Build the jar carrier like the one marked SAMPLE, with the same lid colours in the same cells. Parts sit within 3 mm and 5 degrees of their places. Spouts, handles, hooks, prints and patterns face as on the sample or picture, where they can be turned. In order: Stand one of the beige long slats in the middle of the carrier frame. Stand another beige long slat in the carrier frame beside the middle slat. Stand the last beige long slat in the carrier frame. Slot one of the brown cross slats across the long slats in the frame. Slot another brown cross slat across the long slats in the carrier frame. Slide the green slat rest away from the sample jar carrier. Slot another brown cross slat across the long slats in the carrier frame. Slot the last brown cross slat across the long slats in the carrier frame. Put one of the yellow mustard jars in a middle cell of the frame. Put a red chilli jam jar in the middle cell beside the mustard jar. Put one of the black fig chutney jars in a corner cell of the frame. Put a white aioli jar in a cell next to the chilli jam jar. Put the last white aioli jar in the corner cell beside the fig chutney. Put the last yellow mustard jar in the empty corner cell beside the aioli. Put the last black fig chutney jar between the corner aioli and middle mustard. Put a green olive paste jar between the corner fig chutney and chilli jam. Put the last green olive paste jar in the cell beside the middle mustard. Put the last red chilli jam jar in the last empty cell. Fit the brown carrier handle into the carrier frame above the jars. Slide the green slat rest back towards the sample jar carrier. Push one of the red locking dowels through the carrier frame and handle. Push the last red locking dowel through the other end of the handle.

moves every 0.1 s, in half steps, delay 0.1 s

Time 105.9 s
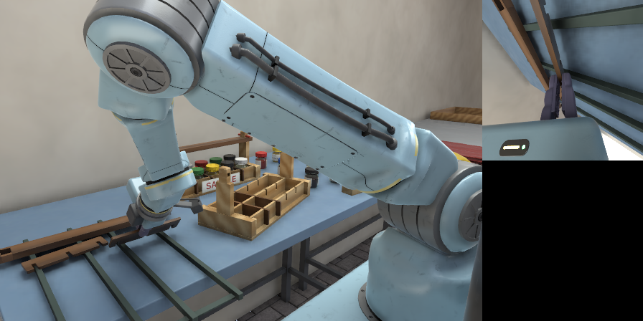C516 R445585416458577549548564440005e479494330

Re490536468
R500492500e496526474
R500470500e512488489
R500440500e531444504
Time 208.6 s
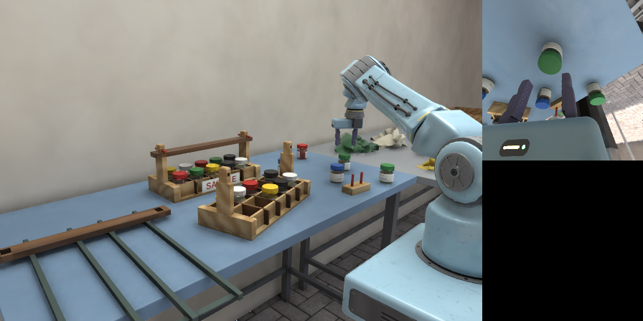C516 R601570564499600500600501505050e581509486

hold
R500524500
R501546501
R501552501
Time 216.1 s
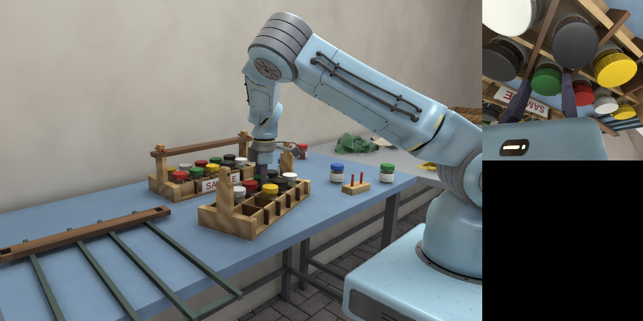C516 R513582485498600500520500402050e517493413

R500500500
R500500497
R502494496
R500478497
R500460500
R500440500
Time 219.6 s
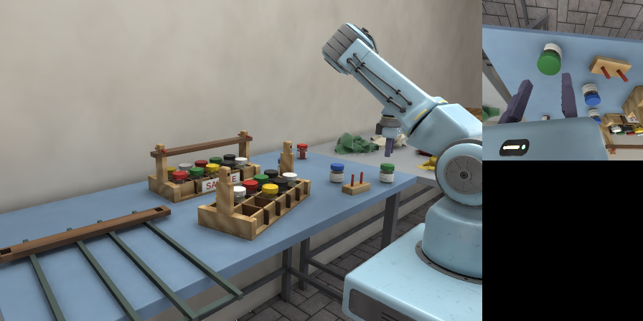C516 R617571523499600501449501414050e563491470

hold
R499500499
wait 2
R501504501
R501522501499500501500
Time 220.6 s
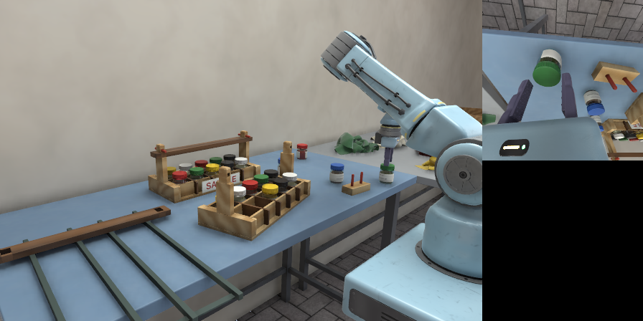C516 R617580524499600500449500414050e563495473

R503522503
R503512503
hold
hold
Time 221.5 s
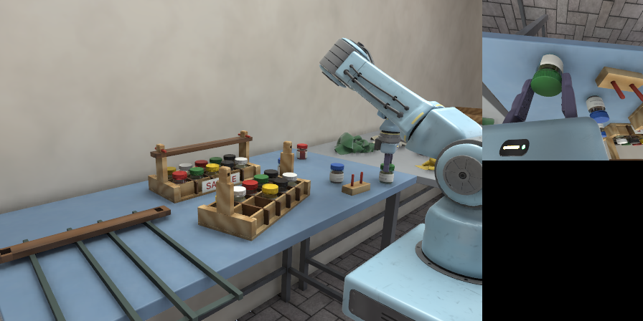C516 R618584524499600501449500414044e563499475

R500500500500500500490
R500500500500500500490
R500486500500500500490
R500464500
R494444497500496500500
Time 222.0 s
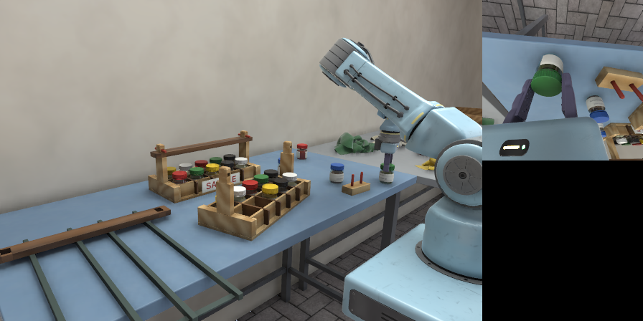C516 R618582524499600500449500414044e563497474

R483434491500490500500
R459432475500476500500
R431442457500456500500
R411452443500444500500
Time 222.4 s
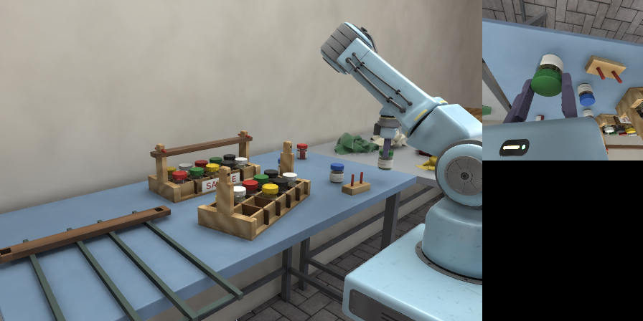C516 R613570521498600501457500410044e560489468

R405464440499440499500e439456415
R404472439499440499500e442462412
R400476437500438500500e451462407
R404478439500438500500
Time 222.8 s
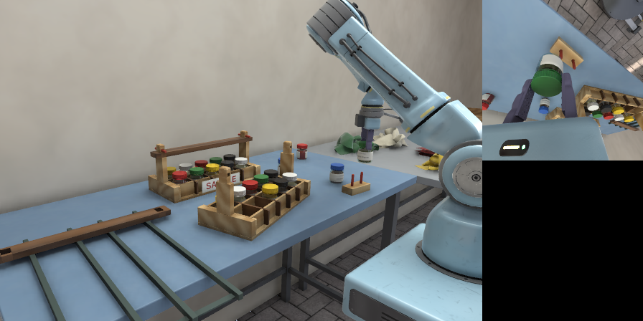C516 R593561508499600500501500400044e548478449

R403482437500438500500
R400484437500438500500
R404488439499440501500
R404490439499438501500
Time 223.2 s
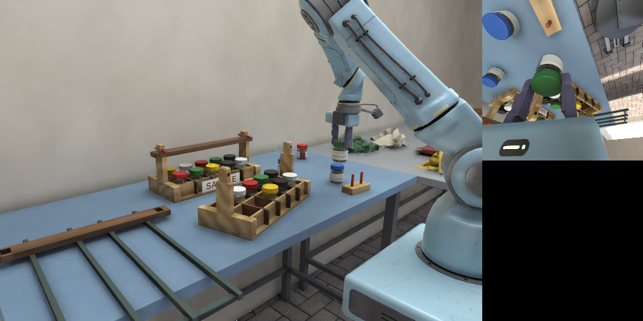C516 R571557494499600500547500412044e541471428

R403492437500438500500
R404494439500440500500
R401496438500438500500e492490429
R402500440499438501500
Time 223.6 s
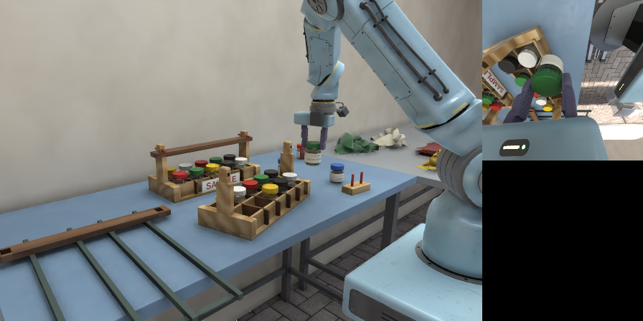C516 R547555478500600500585500448044e539465406

R401506438499438501500
R405510440500440500500
R404518439500440500500
R416530446499448501500
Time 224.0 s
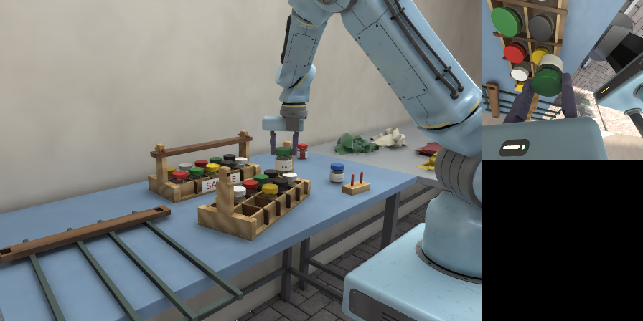C516 R526557464500600499600500493044e537465395

R440542460499462501500
R463546477499478501500
R486544491500492500500
R500532500
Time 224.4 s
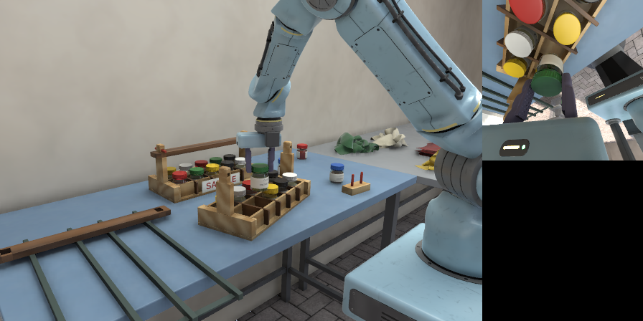C516 R514565457500600499598500518044e534469393

hold
hold
R500498500
hold
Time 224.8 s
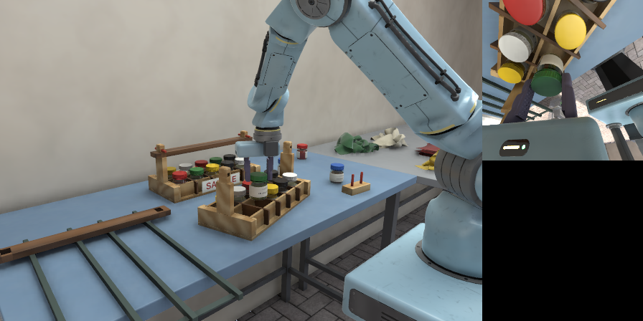C516 R514569457500600499598500518044e532471394

R500508500501498501500
R501520499
R501532499
R500542500
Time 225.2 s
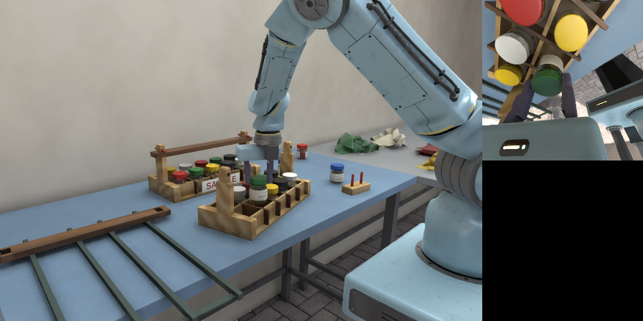C516 R514572457500600499598501519044e531471394

R500542500
R500530500
R501520499
R500516500
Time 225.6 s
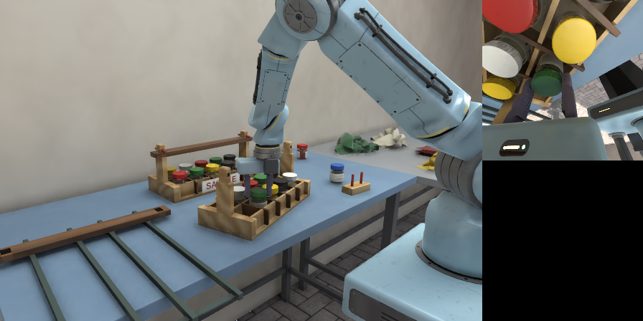C516 R514580457500600500598500519044e527475397

R500512500
hold
R500502500500498500500
hold
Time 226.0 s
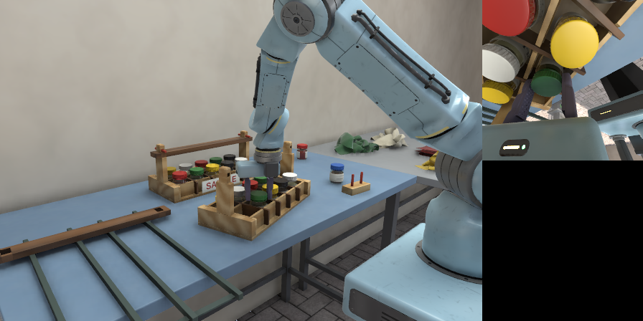C516 R514582457499600500598501519044e526476398

hold
R500500500
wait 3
R500500500500500500510
R500500500500500500506
hold
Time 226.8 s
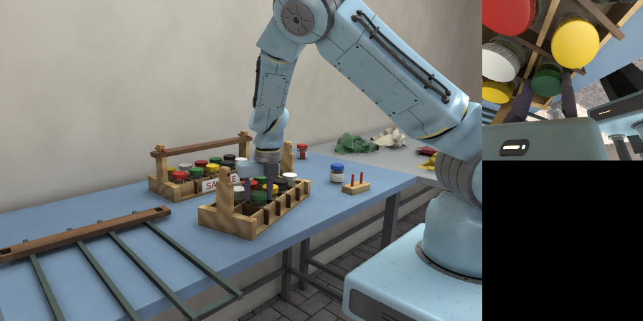C516 R514582457500600499598501520047e526476398

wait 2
R503500500
R504492502
R503474500
R500454500
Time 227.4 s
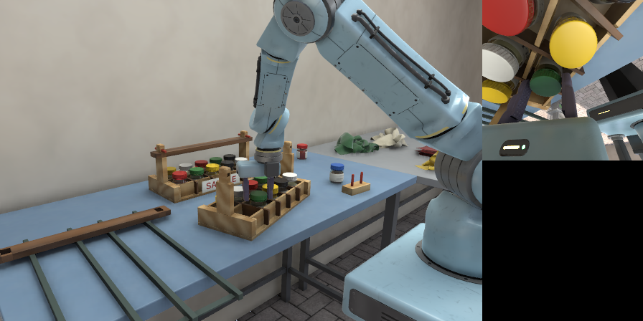C516 R515580457500600499598501520050e527475397

R500434500
R500420500
R501412501
R504418513503500500500
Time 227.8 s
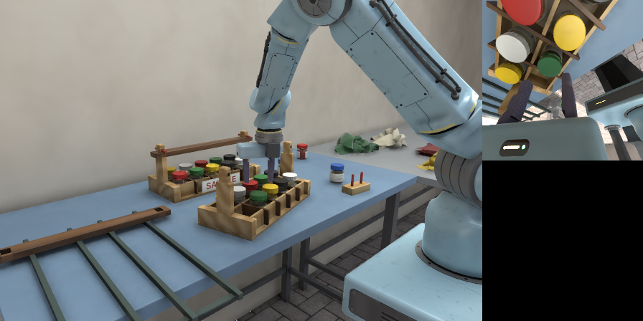C516 R515568457499600499598501520050e533469394

R513436542507500502500
R526456574513500502500
R536472602517502504500
R540482615520500504500
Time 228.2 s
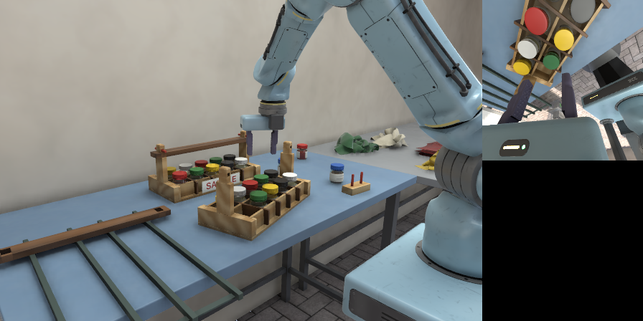C516 R518553465498600505598501520050e540463395

R542490621521500502500
R543494623522500504500
R541498620522500504500
R541500620522500504500
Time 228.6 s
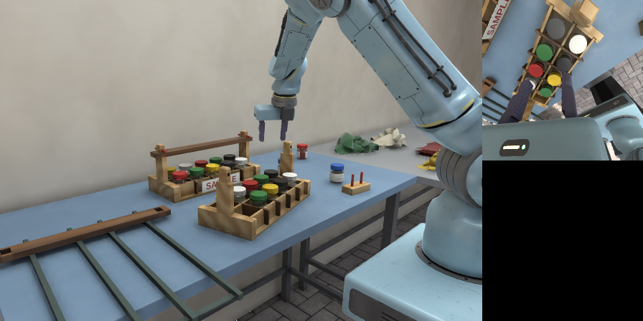C516 R528550495495597522598501520050e539467412

R541504620522500504500
R542506621522498504500
R541508620521498505500
R542510621522500507500
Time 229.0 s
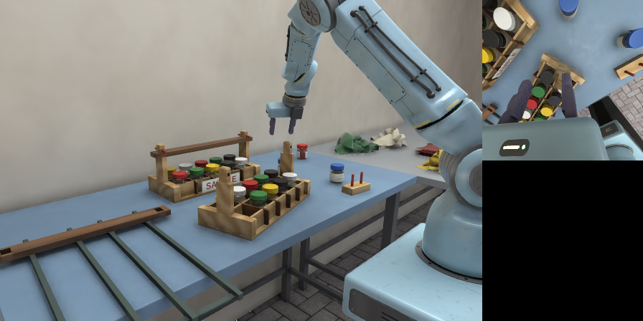C516 R536550518492593536598500520050e539471426

R542510621524500505500
R539510618522500504500
R541514620522500504500
R542516621521498505500e532548587
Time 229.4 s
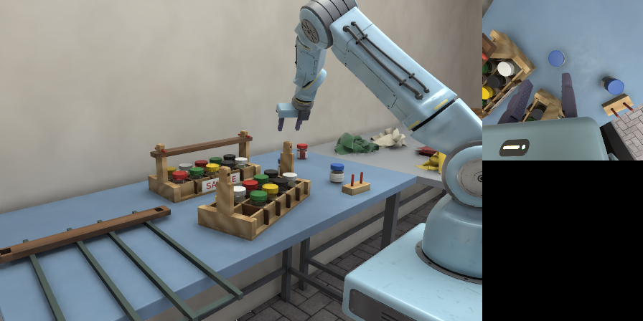C516 R546552548489585552598500520050e546480449

R542516621522498507500
R541520620524500505500
R539522618522500504500
R538524617521500505500
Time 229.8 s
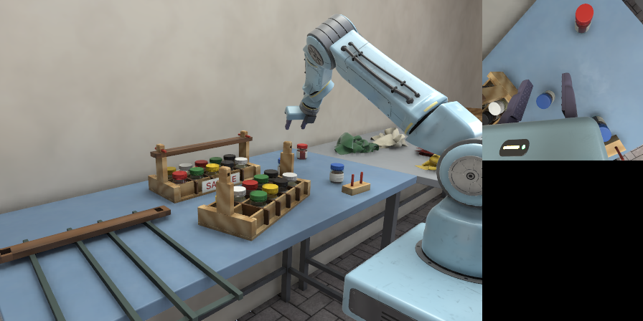C516 R555555571486576564598501520050e552489463

R540526615522500507500
R538532611521498505500
R533538599520498504500
R524540581517500504500
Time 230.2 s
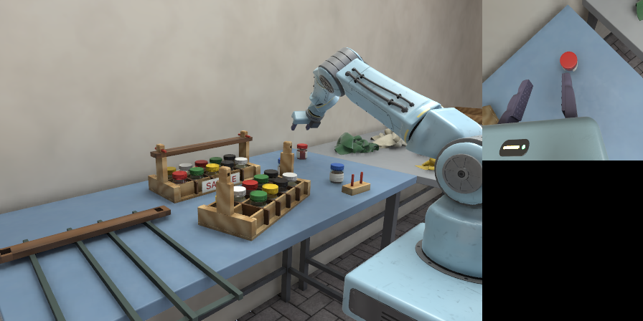C516 R564561597484565575598501520050e565507480

R514538552511500503500
R507532529
R501518513504500502500
hold
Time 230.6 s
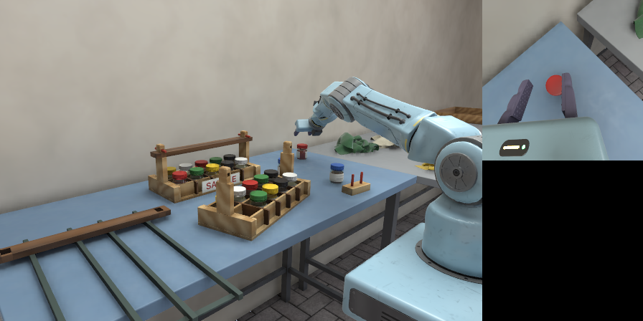C516 R568569609483558580598501520050e574525489

hold
hold
R497524500
R497546500
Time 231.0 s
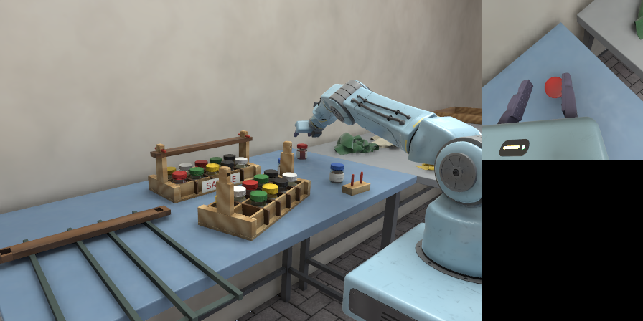C516 R568570610483557580598501520050e574526489

R500550500
R500542500
R497532500
R494522500
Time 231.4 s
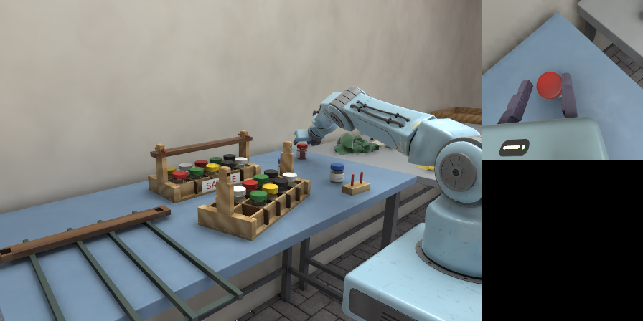C516 R567580610483557580598501520050e574531490

R496510498
hold
hold
hold
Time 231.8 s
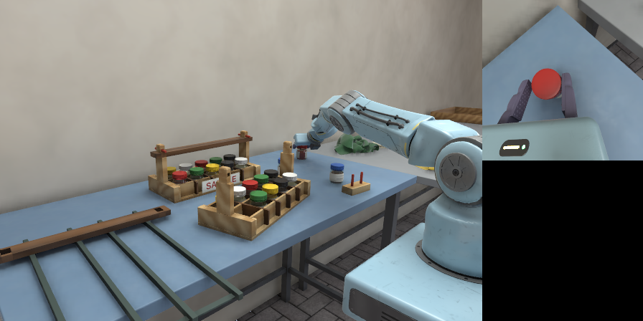C516 R567582610483557580598501520050e574532490

R500500500500498500460
R500500500500498500460
R500500500500500500460
R500500500500502500490
R500500500500500500490
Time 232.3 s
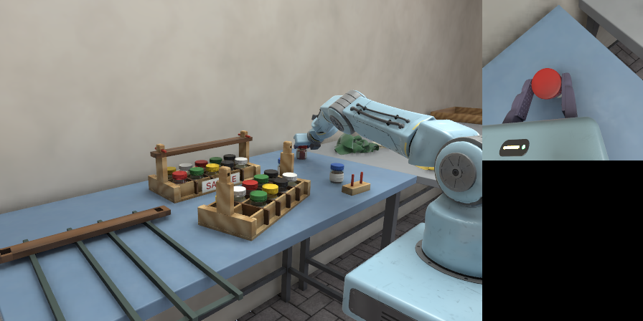C516 R567582610483557580598501521044e574532490

R500500500500500500490
R500488500
R500470497500498500500
R508462488497492500500
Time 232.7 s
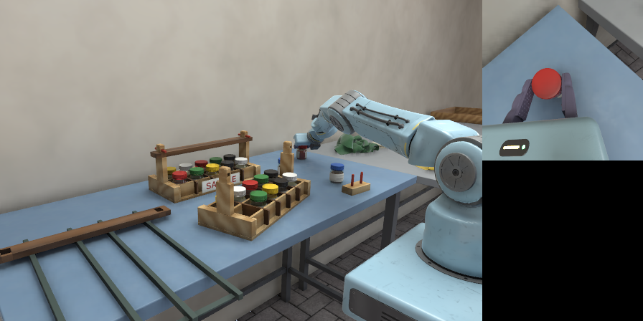C516 R567581610483557580598501520044e574531490

R519470470497486500500
R526478457497480500500e513426488
R529482449496476498500e520430487
R539486433496466498500
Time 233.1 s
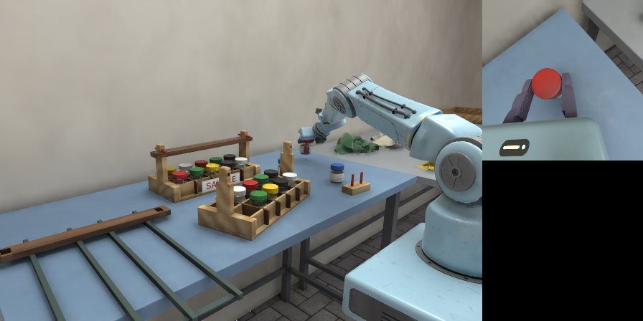C516 R571574602473559576595500532044e577514487

R548488416497456500500
R556492404499450501500
R559498395499448501500
R559506398500450503500
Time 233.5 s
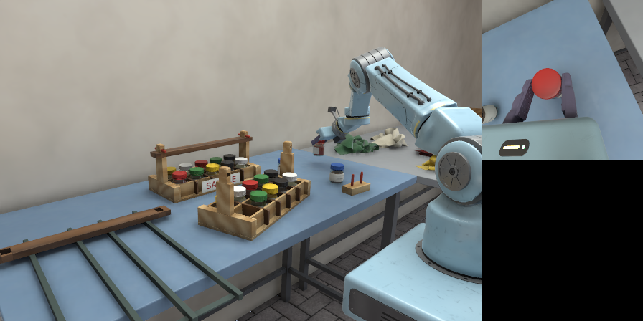C516 R580572587454560566582500557044e587502485

R553512406501454504500
R540522431501464504500
R528524456501478504500
R512520478500490503500
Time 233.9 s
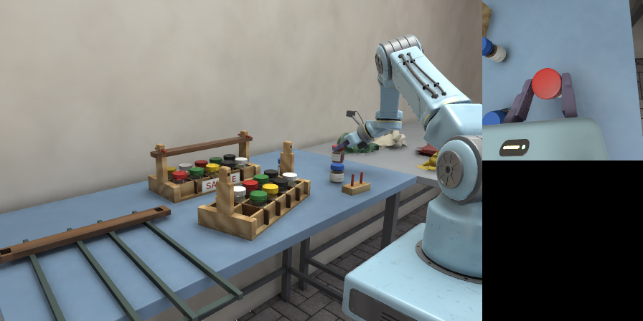C516 R591574567434557548559500581044e601496483

R505506493500496500500
hold
hold
hold
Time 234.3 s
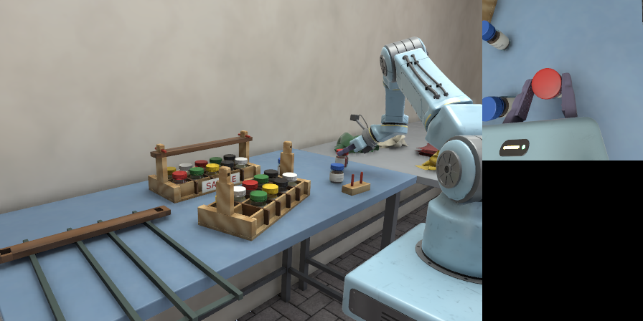C516 R593577565431557545555500584044e603497484

R500500500
R500504500
R503512500
R504518502
R504520502499498499500
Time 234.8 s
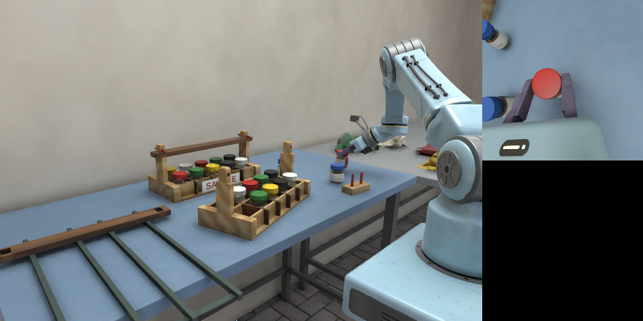C516 R593578565431557545555500583044e604498484

R503516500
hold
hold
hold
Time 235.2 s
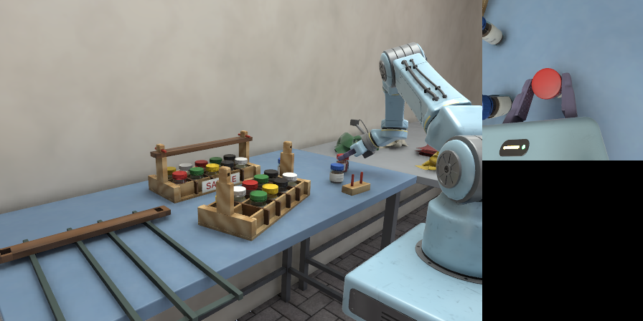C516 R593581565431558544554500584044e604500485

R500500500
hold
R500502500
R500504500
R500504500
R500504500
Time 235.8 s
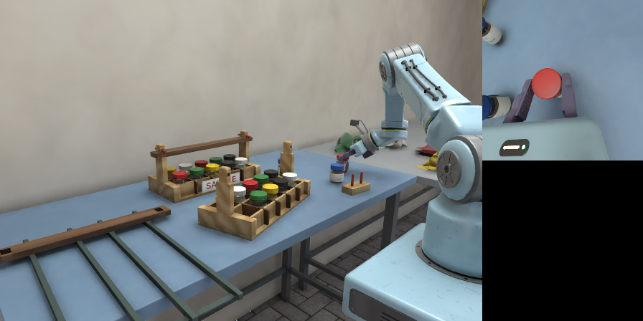C516 R593582565431558544554500584044e604500485

R500504500
R500504500
R500500500
hold
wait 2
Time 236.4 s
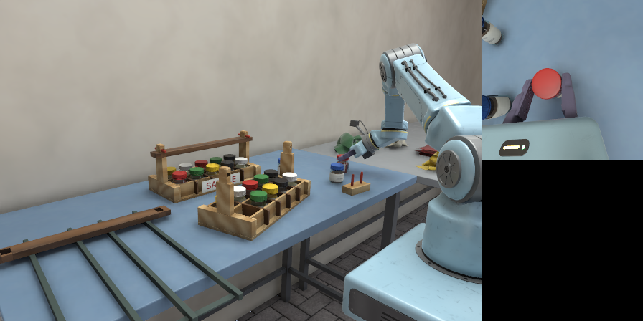C516 R593582565431558544554500584044e604501485

hold
hold
R500500500500500500510
R500500500500500500507
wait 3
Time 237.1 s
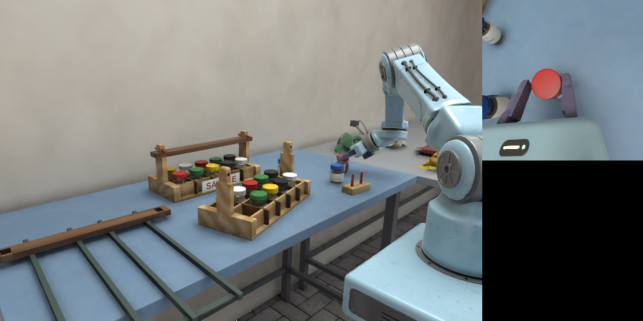C516 R593582565431558544554500584051e604501485

R501500501
R504496504
R503480503
R501462501501500499500
R499446501499500493500
